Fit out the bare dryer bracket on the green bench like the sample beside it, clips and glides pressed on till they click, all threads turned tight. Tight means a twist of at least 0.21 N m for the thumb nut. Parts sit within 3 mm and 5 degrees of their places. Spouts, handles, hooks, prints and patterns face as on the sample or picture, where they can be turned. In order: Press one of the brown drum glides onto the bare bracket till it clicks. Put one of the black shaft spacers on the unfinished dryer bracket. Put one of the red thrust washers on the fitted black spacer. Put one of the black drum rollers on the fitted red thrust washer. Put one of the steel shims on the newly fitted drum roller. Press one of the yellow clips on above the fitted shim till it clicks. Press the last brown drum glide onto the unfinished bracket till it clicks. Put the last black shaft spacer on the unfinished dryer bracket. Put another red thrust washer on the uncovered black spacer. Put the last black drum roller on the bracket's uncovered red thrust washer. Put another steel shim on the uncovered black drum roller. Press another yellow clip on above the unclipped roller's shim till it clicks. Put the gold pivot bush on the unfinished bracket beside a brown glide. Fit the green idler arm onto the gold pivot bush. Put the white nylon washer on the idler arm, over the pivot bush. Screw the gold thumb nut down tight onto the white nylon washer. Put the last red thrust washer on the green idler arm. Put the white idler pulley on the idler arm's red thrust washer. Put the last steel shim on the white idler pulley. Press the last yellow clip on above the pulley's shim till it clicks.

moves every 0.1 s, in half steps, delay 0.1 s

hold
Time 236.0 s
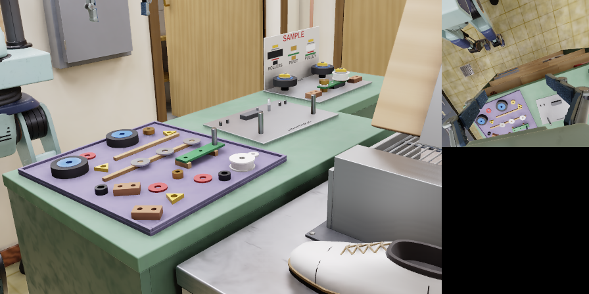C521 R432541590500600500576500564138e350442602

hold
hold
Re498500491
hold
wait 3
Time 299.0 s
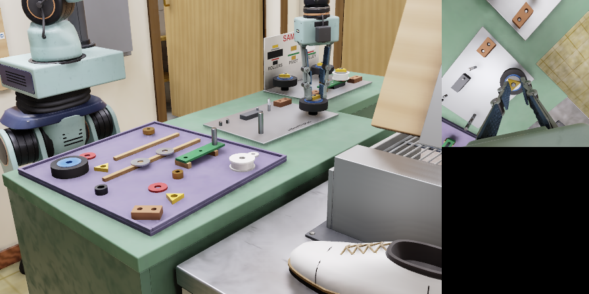C521 R555588569501600500597499523027e471498586

R500548500
R506506499501500502500
R503506498
R502504499500500500500
hold
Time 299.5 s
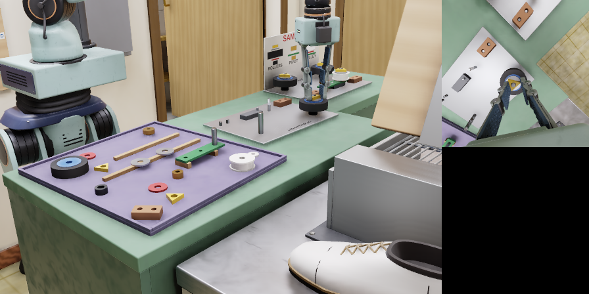C521 R555588568500600500597500523027e471498586

hold
hold
R501502497
R501500497
hold
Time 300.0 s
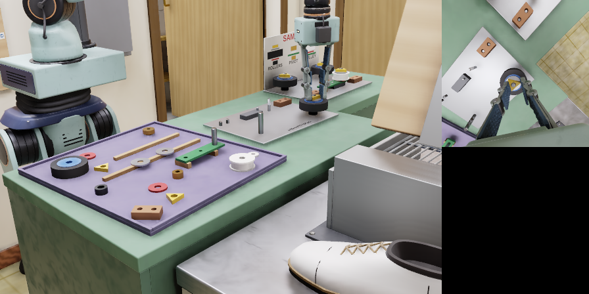C521 R555588568501600500597499523026e471498586

hold
hold
hold
R500498500
hold
hold
hold
R501498497501500502510
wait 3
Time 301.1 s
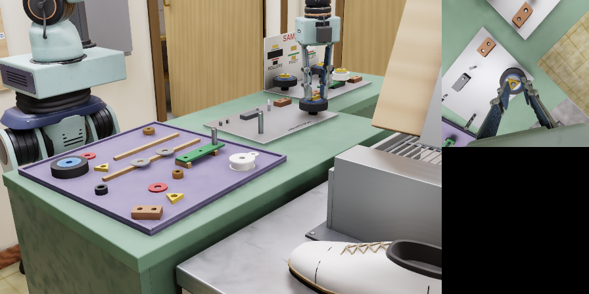C521 R555588568500600500597500523034e471498586

R496488498498502501500
R491466489
R475460466499504498521
R453474435499506498500
R439488413500506500500
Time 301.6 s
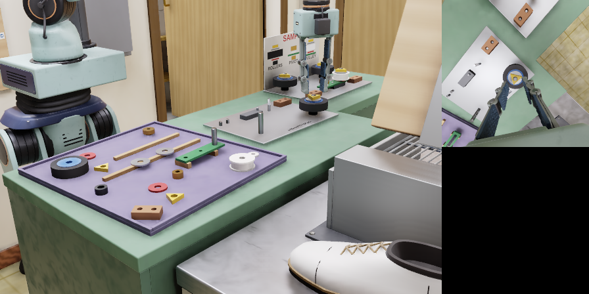C521 R553583565500600499598500521039e469493585

R436496408498506501500
R437500409498506501500
R437500412498506501500
R437500409498506501500
R437500409498506501500
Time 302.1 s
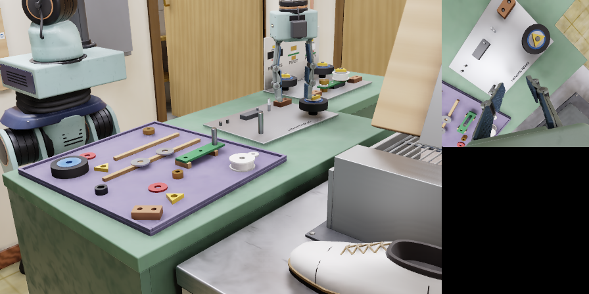C521 R536581541501600498599500515058e460480576

R436500411498506501500
R438500411498506501500
R438500411498506501500
R437500409498506501500
R436500411498508501500
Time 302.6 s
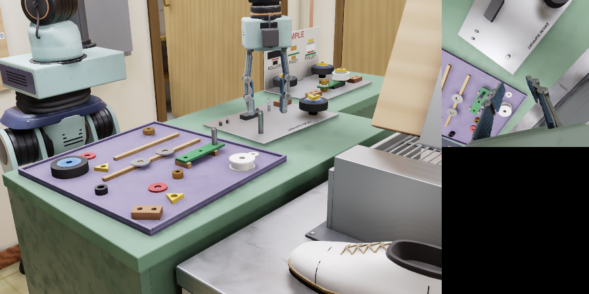C521 R519581516500600497600500510058e454476566

R437500409498508501500
R438500411498506501500
R437500409498506501500
R437500409497506499500
R438500411497506499500
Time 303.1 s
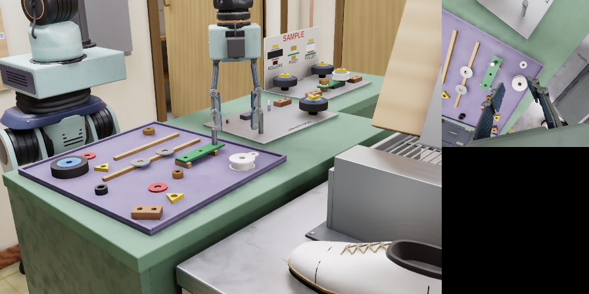C521 R501581491500600496600500503058e447476554

R438498411497506499500
R437500409498506501500
R437502409498506501500
R437500409499506498500
R437500412499506498500
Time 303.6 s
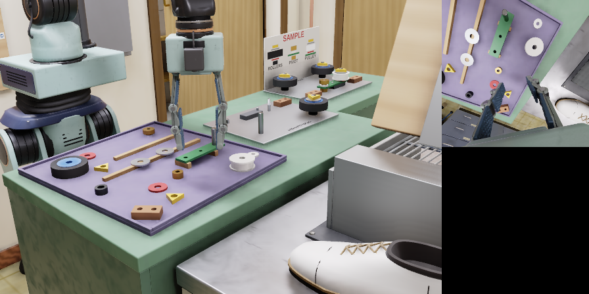C521 R484581466500600495600500498058e441481540

R437500412497506499500
R440506415498506501500
R447516422498506501500
R458530439497506499500
R476538465497504499500
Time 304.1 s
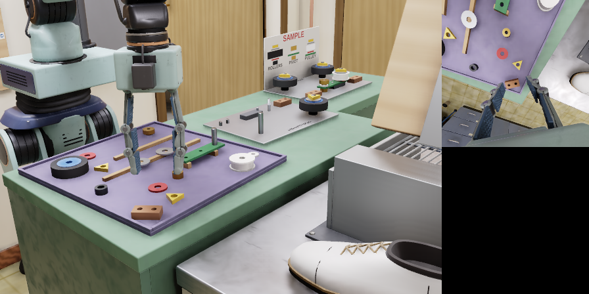C521 R468582443500600494600500492058e433493525

R491532485
R500516496
hold
hold
hold
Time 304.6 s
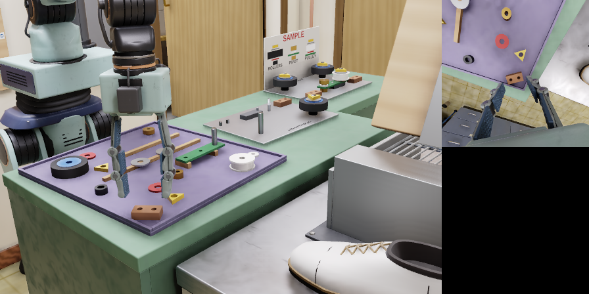C521 R465589438500600493599499490058e432499522

R500520500
R500536500
R502538499
R501526497
R499516498
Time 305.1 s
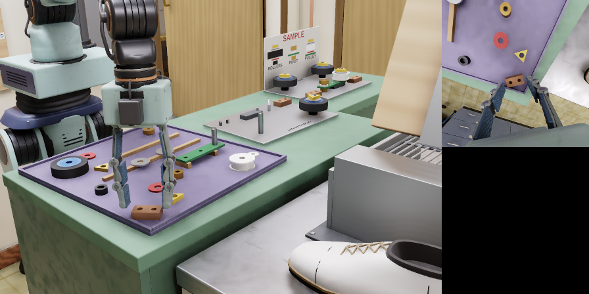C521 R465594438500600493600500490058e432501521

R500508500
R500504500
hold
R500500500500500500477
hold
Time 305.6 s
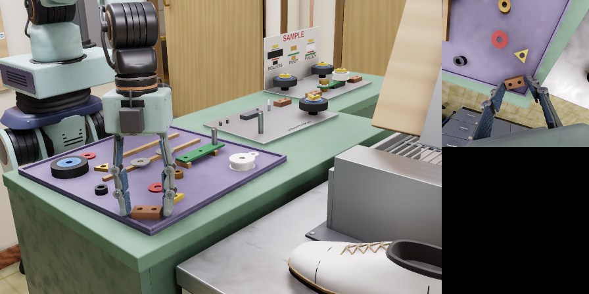C521 R465597438500600493599500490058e432503521

hold
hold
hold
hold
hold
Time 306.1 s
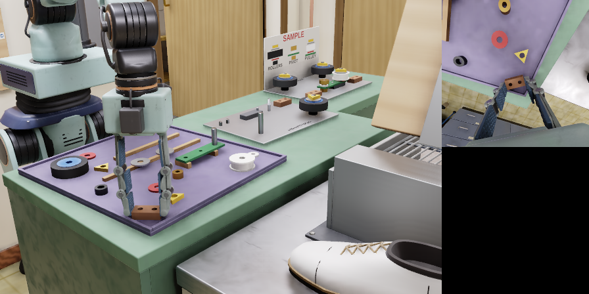C521 R465597438500600493599500490046e432503521

hold
R500480500
R500456504500496500500
R507434526500488500500
R515428552500484500500
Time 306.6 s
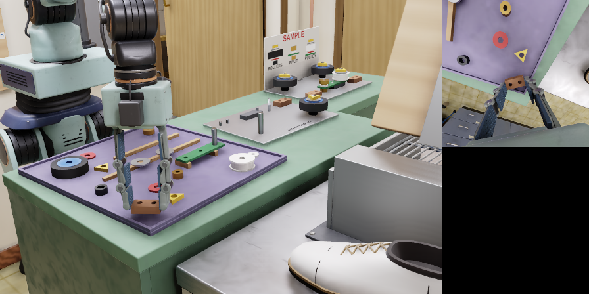C521 R465592438500600493600499491046e432500522

R523446580500482500500
R526476596501482502500e516420568
R528492603501480502500e516430568
R530498606503480501500
R529500604503482501500
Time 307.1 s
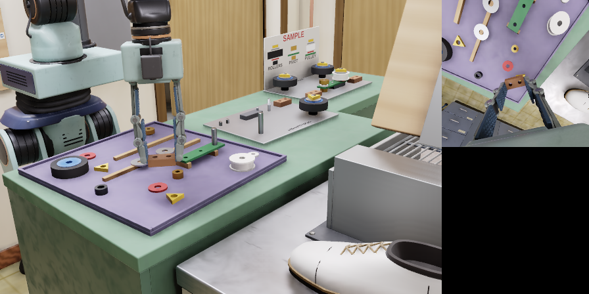C521 R471581460501600492600499508046e434477538

R529500604503482501500
R530500606503480501500
R530500606503480501500
R530500606501482502500
R530500606500482500500
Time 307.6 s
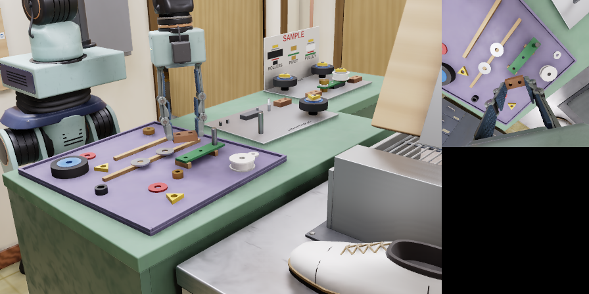C521 R479581488503600494596499526046e434464554

R530500606502482499500
R529500604503482501500
R531500603501480502500
R531500603500480500500
R530500606502480499500
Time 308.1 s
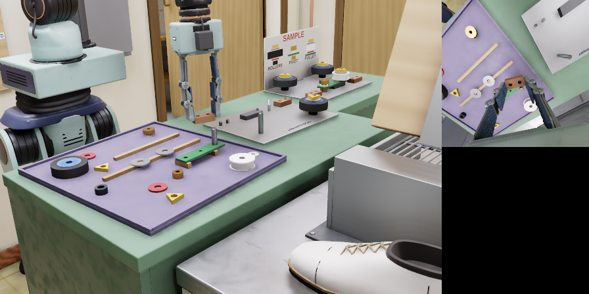C521 R487581517503600494590500543046e433457568

R529500604502482499500
R529506604500482500500
R529514600501482502500
R524530581503480501500
R516546556502482499500
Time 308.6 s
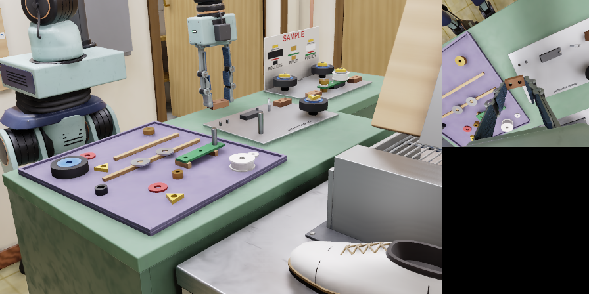C521 R495582545504600494581500558046e433454579

R509546530499486498500
R505536511499490498500
R501520502500494500500
R499506498
hold
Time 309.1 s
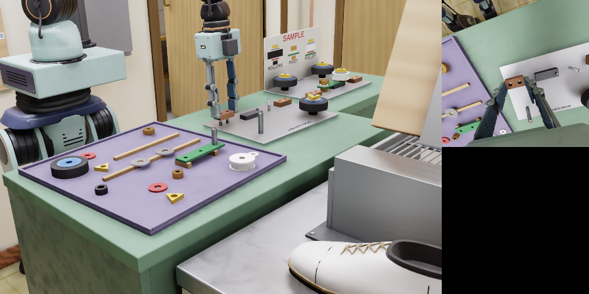C521 R497592553505600495574500568046e439457580

hold
hold
R500504500
R500506500500498500500
R500510500
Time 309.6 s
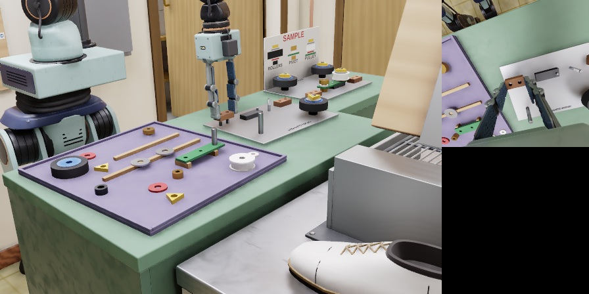C521 R497593553505600495573500568046e439457580

R500510500
R500512500
R500510500
R500506500
hold
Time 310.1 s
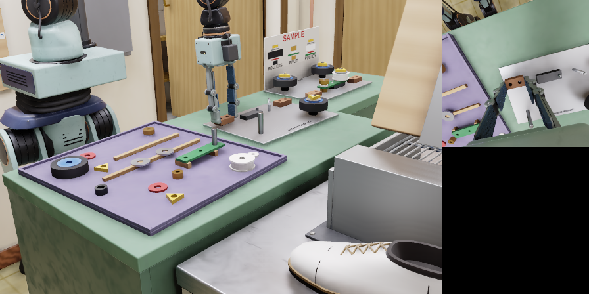C521 R497596553505600495573500568046e441458579

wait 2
R500504500
R500508500
R500510500
R500512500
R500516500
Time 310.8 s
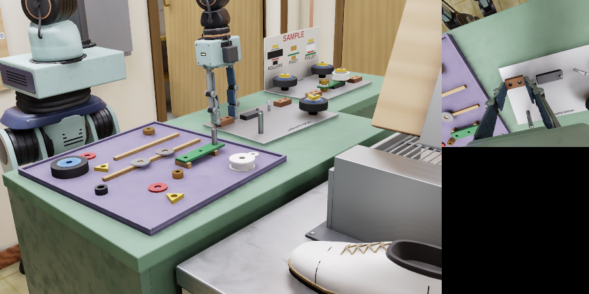C521 R497596554505600495573499568046e441459579

R500520500
R500526500
R500530500
R500532500
R500536500
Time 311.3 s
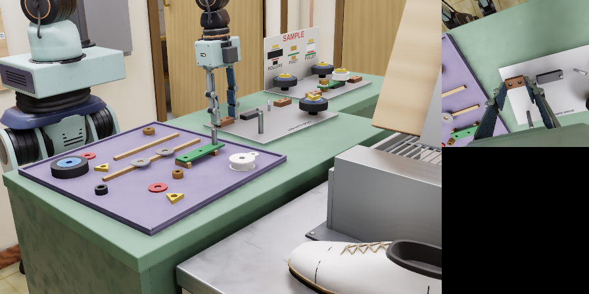C521 R497597554506600495573499568046e442459579

R503504498
R502502499
hold
hold
hold
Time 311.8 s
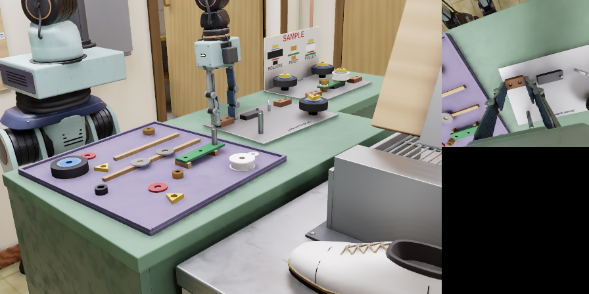C521 R497597553506600495573499568046e441459579

hold
R500500500
R500498500
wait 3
R500496500501500502510
hold
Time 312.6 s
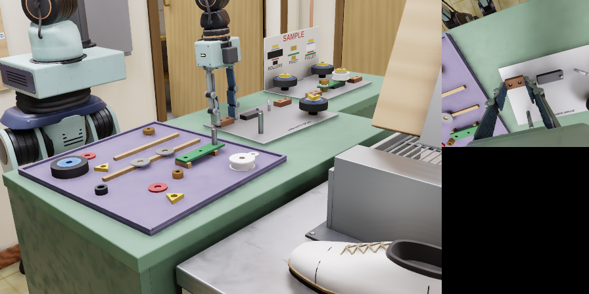C521 R497597553506600495573499568046e441459579

R500498500
hold
R500488500
R499462498
R491440485500500500478
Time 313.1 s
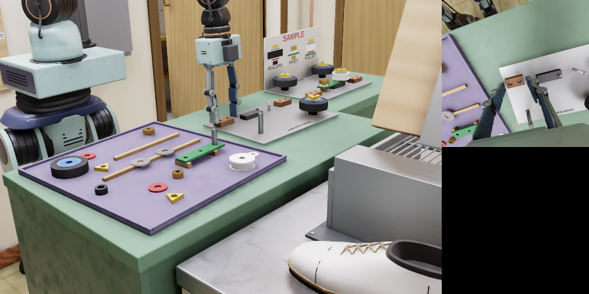C521 R497594553505600495573500568056e441459579

R475432464
R461446440503500501500
R453470423
R447488413501498502500
R447498413501498502500
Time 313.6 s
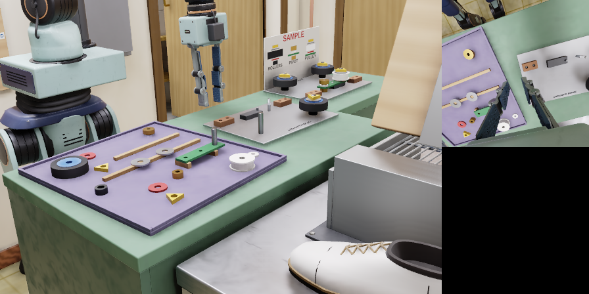C521 R488581539505600496573499569034e429452576

R445500411
R447500413499500503500
R447500413499500503500
R445502411501500502500
R444502410501498502500
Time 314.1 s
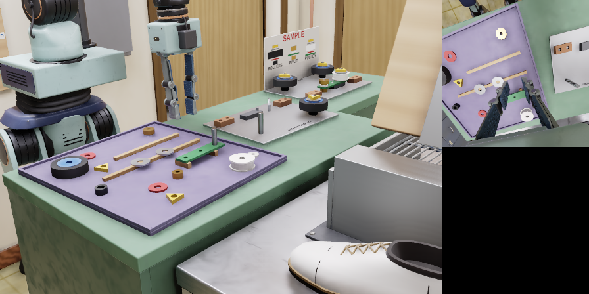C521 R473581515504600497572499569034e424453566

R445500414
R448500415499500503500
R445500411
R447500413501500502500
R447500413
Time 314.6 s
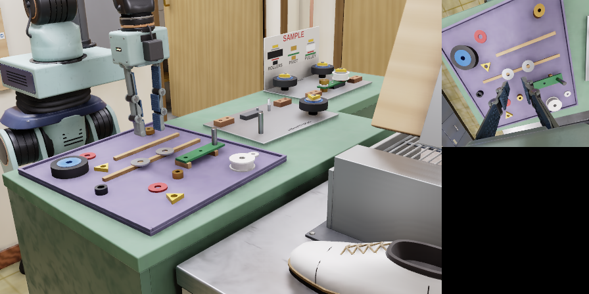C521 R458581491502600499572499570034e421457553

R447502413501498502500
R445502411
R450510418
R455524427498500501500
R468538447
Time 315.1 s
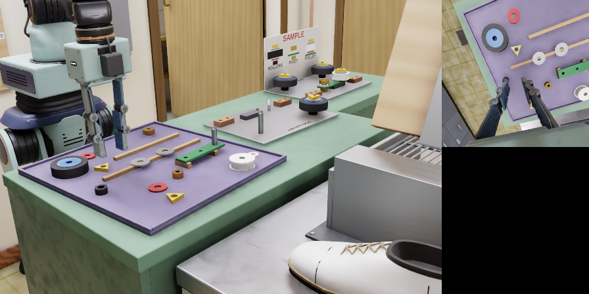C521 R444582468502600500571499570034e417465539

R483542473499500503500
R494532490
R499516498
hold
hold
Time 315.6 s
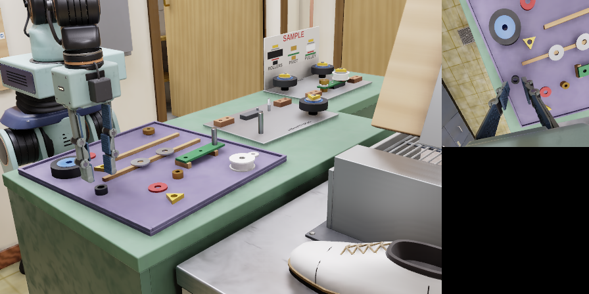C521 R440590462500600500571500570034e417472532

hold
R500518500
R500536500
R500538500
R500526500
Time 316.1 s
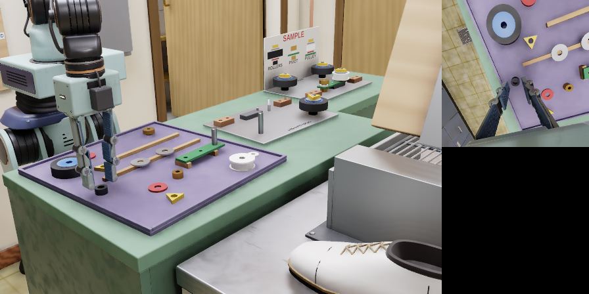C521 R441595462500600500571500570034e418473530

R500514500
R501508502
hold
R500502500
R500500500500500500483
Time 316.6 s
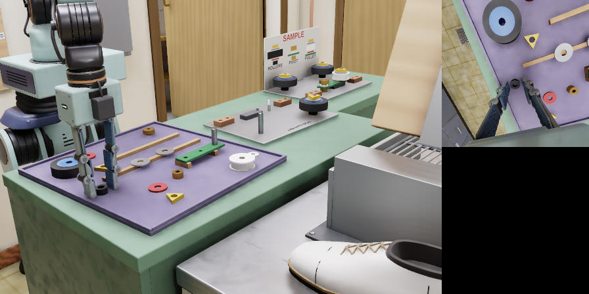C521 R441598462500600500571500570034e418475529

hold
R500500500
hold
hold
hold
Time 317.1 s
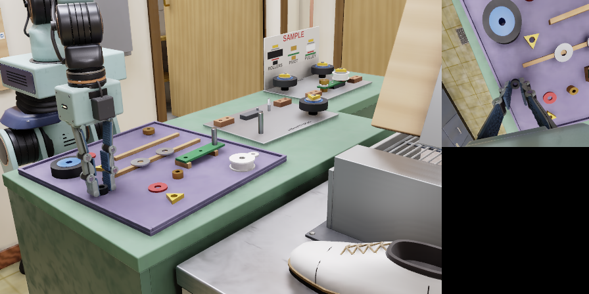C521 R441598462500600500571500570021e418475529

R500500500500500500495
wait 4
R500480500
R501458502
R512432512
R527420525500498500500
R549434545
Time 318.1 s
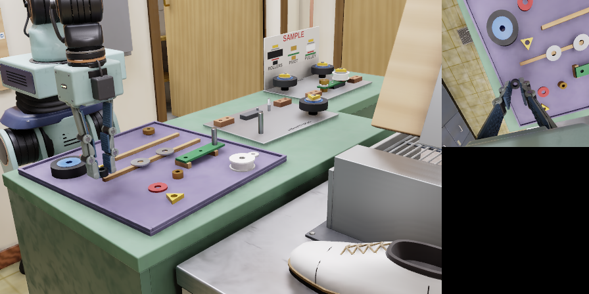C521 R442587464501600500571500571021e417471533

R566462561
R575486569
R576494570502498499500
R577498572
R577500572
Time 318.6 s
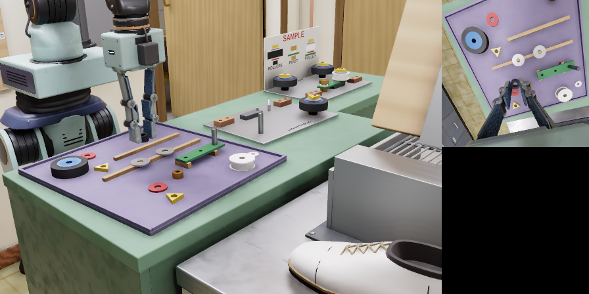C521 R461579481501600500570500572021e422463545

R579502571
R577500572
R577500572500498500500
R576500570
R576500570502498499500
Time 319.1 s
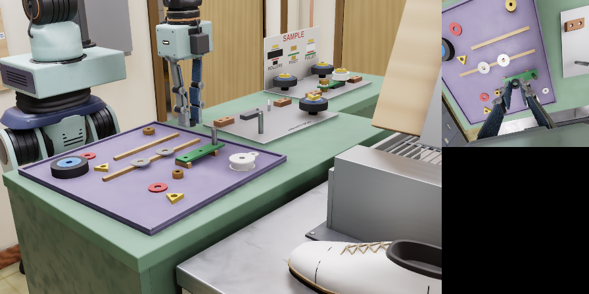C521 R482580501500600500569500572021e430461554

R576500570
R577500572
R577500572
R580500573
R575502569499498498500
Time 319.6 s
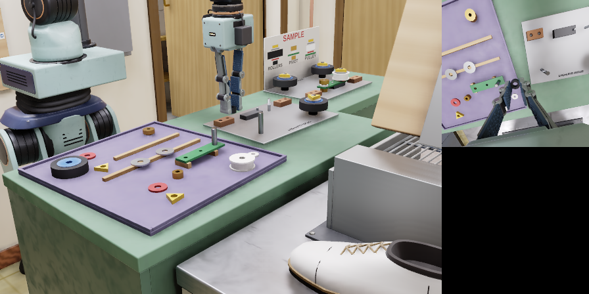C521 R503580521500600500569500573021e440464562

R567504562
R557510554
R538516535502498499500
R519522516e520516509
R507516503e511508507
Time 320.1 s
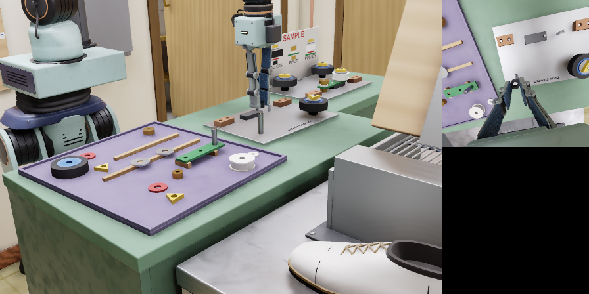C521 R518582535500600500568500574021e448469568

R501506502e504502502
Re500498500
hold
hold
R499504498
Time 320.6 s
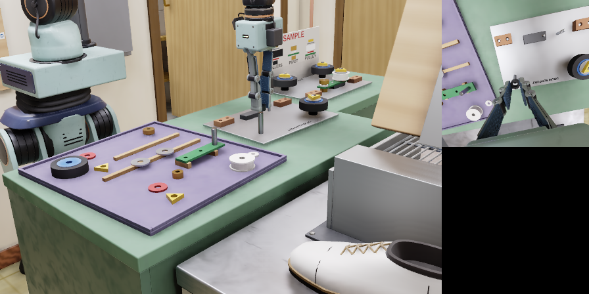C521 R518584535501600501568499574021e450469569

R499506498
R500510500
R500510500
hold
R500502500
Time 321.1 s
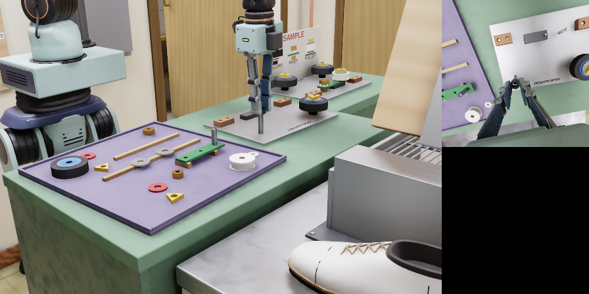C521 R518586535501600501568499574021e450470569

hold
R500500500498500501500
R500500500
hold
R500504500
R500522500
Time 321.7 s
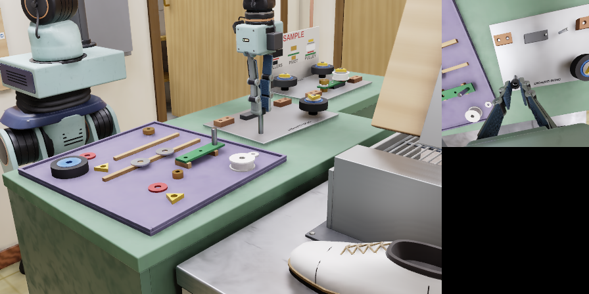C521 R518586535500600500567500574021e451470569

R500542500
R500550500
R500548500
R500532500
R500516500
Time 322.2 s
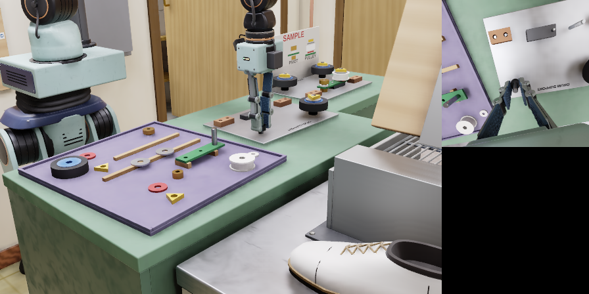C521 R518597535500600500568500574021e454475567

R500506500
hold
hold
R500500500500500500510
hold
hold
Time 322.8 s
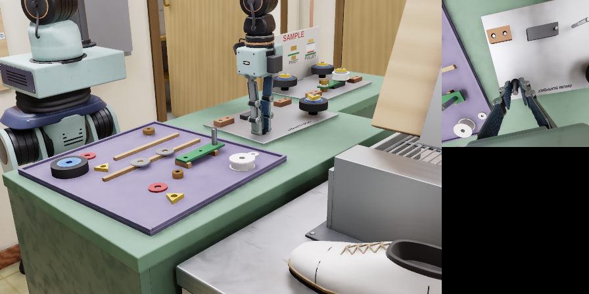C521 R518598535500600500568500574022e455476567

hold
R500496500
R500472500
R498444497
R489424486
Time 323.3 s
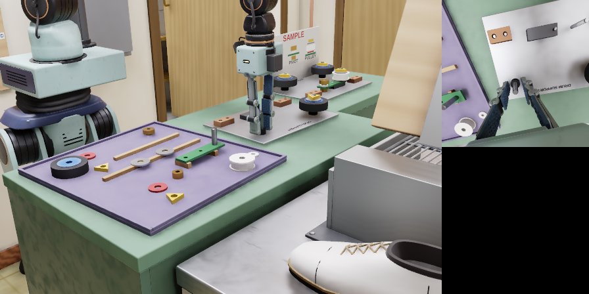C521 R518596535500600500568500574031e454475567

R476424468500502500514
R457448442
R442480421
R434498412
R431502411501502502500
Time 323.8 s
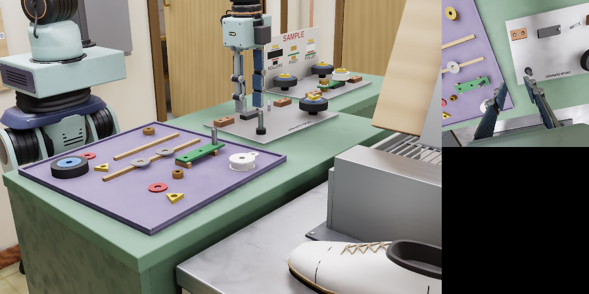C521 R510581523501600500568500573045e445467564

R433500410
R433500410500502500500
R434500412
R433500410
R434500412500502500500
